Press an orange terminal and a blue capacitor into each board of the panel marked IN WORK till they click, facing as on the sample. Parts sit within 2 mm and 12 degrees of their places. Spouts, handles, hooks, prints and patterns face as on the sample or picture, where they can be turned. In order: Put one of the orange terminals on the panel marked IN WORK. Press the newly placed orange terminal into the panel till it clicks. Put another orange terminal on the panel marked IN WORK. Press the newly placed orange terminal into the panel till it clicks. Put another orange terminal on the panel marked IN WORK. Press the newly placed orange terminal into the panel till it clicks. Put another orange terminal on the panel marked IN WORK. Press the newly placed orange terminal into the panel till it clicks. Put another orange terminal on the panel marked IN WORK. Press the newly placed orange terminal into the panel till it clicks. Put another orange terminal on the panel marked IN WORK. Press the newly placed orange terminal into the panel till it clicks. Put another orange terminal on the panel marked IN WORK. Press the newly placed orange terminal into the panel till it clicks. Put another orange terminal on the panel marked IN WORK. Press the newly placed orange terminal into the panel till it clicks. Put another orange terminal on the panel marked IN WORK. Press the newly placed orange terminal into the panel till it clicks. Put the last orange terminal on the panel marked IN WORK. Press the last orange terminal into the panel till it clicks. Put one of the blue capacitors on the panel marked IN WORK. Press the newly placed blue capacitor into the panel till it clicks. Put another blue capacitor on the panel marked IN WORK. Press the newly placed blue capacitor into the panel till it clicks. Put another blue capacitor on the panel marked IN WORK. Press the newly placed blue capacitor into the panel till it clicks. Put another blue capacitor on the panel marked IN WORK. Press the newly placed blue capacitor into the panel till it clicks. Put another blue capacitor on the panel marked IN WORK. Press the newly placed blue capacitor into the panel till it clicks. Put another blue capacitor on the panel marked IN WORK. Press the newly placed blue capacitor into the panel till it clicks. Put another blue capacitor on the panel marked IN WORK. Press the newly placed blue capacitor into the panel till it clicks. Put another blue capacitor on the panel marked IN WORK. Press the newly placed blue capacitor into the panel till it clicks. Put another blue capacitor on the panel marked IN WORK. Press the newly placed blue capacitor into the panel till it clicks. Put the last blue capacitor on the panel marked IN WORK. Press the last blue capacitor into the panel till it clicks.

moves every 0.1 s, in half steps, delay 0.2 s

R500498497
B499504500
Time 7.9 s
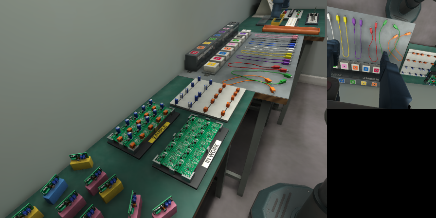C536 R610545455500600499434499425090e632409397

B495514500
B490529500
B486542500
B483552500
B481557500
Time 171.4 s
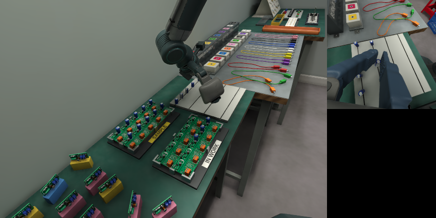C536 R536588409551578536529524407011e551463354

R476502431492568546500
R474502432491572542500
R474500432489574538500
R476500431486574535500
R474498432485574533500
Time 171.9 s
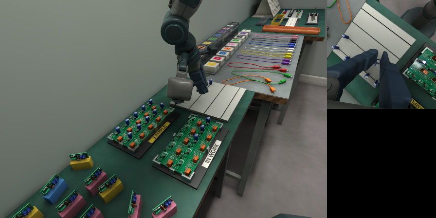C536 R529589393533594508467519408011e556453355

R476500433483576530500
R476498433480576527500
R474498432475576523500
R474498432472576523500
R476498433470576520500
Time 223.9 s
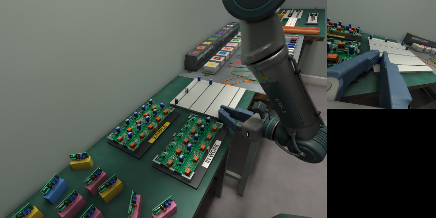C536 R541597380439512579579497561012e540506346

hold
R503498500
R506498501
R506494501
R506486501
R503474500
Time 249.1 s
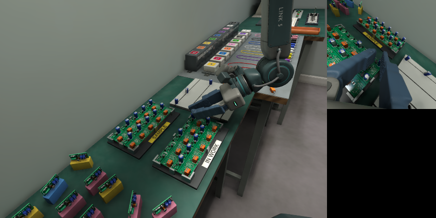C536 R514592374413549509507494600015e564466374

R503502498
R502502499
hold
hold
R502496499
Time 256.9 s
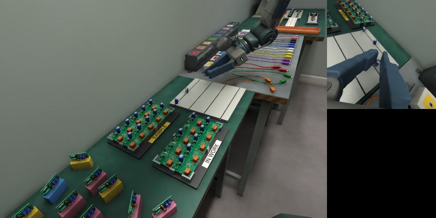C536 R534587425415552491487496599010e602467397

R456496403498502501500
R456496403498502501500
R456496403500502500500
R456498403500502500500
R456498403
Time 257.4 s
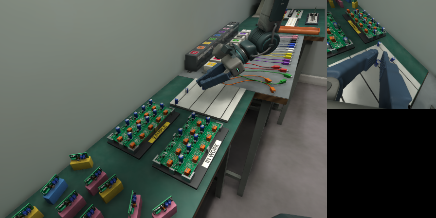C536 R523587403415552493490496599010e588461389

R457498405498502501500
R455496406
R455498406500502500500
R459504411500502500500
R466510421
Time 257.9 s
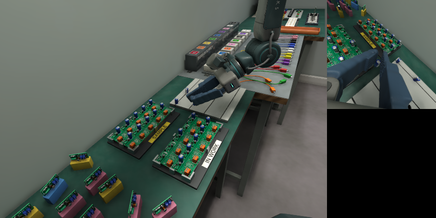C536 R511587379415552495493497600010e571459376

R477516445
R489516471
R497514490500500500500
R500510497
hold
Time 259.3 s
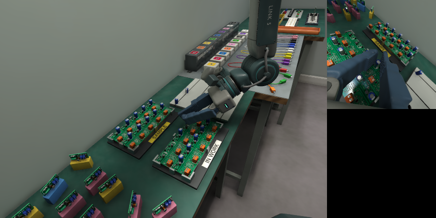C536 R505592367415552496493497600010e561464369

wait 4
R500504500
R500510500
R500514500
R500512500
hold
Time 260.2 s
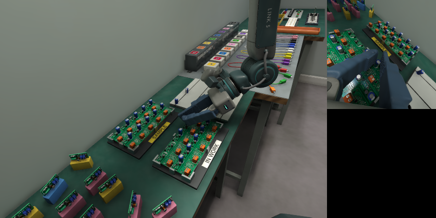C536 R505594367415552496493497600010e560466369

R502500499
hold
hold
R502498499500500500510
R502498499500500500505
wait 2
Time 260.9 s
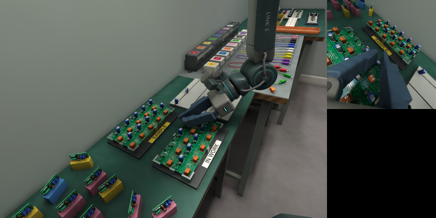C536 R505595367415552496493497600010e560467369

hold
R501496502
R501490502
R500478500
R505472496
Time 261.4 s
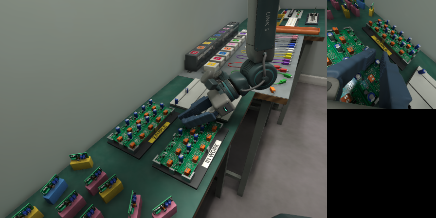C536 R505595368415552496493497600015e560467369

R510476493
R516486488
R518496487
R514504489
R507512492
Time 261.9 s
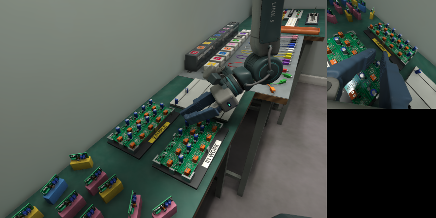C536 R507591366415552496494497600015e561463369

R502520496
R499528498500500500500
R499534498
hold
R498524497
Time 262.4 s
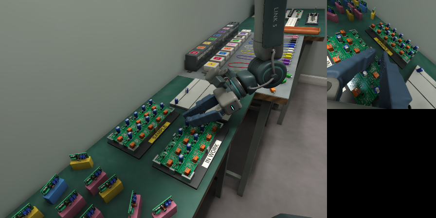C536 R508592365413549496493496600015e561466370

R500508497
R500500497
hold
hold
R500488497
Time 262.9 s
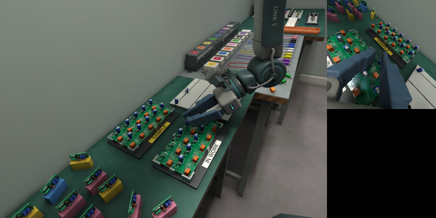C536 R508592365414551496494497600015e561465369

R502480499500500500503
R501482504500498500500
R499494516500496500500
R490498540500492500500
R485498563502488499500
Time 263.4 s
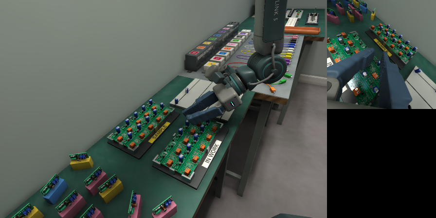C536 R508590367415552494491497600018e563462370

R482496580502484499500
R481496589500482497500
R479498590500480500500
R479498590500480500500
R482504583500482500500
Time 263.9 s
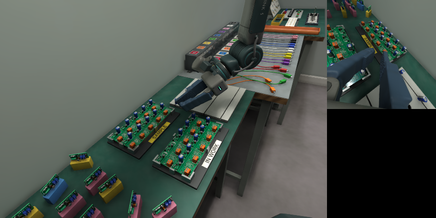C536 R503589387417552482477497597018e572464379

R482504573501486502500
R487510547501492502500
R493510525501496502500
R498508507
R500506500
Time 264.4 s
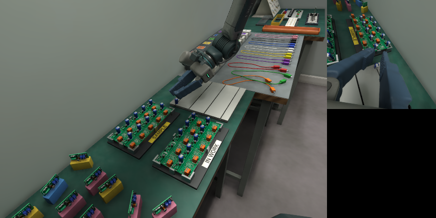C536 R499591403419551472465497594018e576473386

hold
hold
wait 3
R499498496
hold
hold
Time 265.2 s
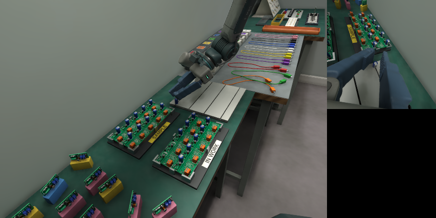C536 R499592403419551472466497594018e576474386

hold
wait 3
R499510496500494500500
R498522494500488500500
R500524493
R502514493
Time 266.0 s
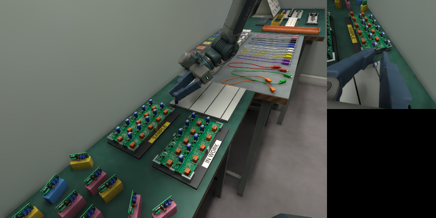C536 R499594402420551470463497593018e575478386

hold
hold
R500498497
R500498497500500500481
hold
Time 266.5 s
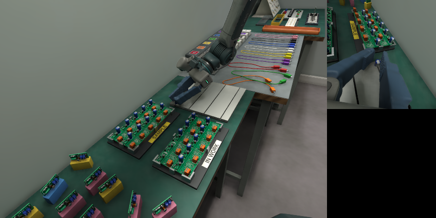C536 R499597402420551468461497592018e575479387

hold
hold
hold
hold
R500488497
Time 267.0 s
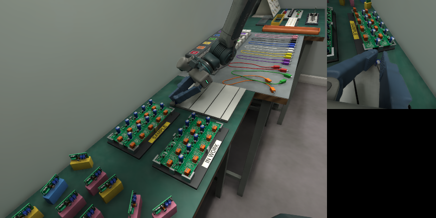C536 R499597402420551468461497592011e575480387

R500474497
R501460494
R499454486
R497458465
R494470438500498500500
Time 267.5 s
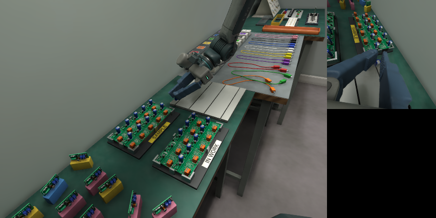C536 R499591400420551468461497592011e575473385

R491482414
R491492400
R492496394
R490498393
R492498394
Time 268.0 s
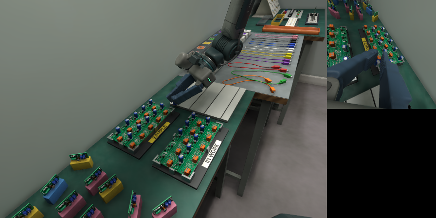C536 R496587379420552468461496592011e568464376

R492498394500498500500
R492500399
R493506406
R495512426
R498516454
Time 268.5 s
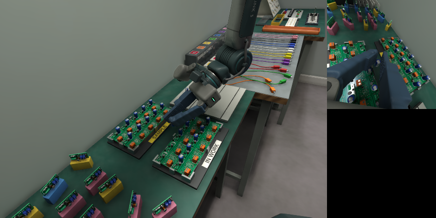C536 R493588351421552468461496592011e557461363

R501516477
R502512493
R502508499
hold
hold
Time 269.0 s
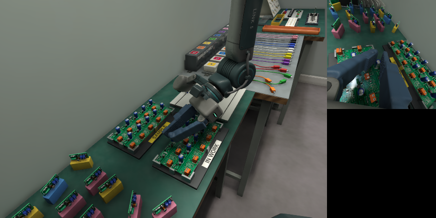C536 R492592347421552468460496592011e554465360

hold
hold
hold
R504496502
hold
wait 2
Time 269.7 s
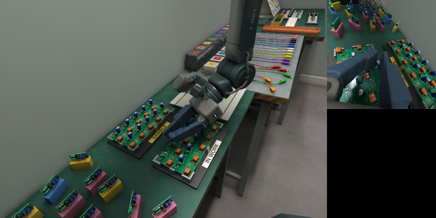C536 R493592347421552468460496592011e554465360

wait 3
R502504499500498500500
R499510498500496500500
R499514498500496500500
R502512499
hold
R502500499
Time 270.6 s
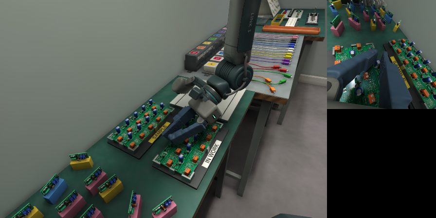C536 R492595347422552466458497591011e553468361

hold
hold
R502498499500500500510
R502498499500500500504
hold
hold
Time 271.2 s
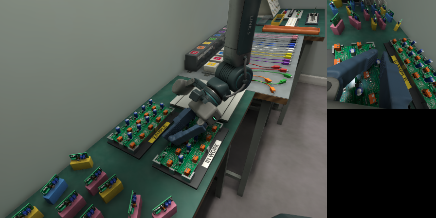C536 R492595347422552466458497591015e553468361

hold
R501496502
R500494503
R501484502
R503474500
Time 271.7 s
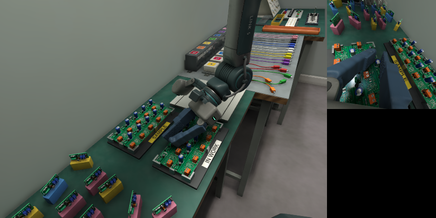C536 R492595347422552466458497591015e553468361

R509474498
R515482494
R520492493
R520500493
R514508495
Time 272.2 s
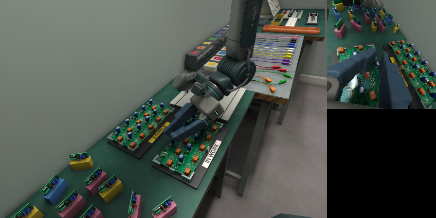C536 R495591346422552466458496591015e555463361

R505516496
R500524497
R498532497
R498534497
R499532496
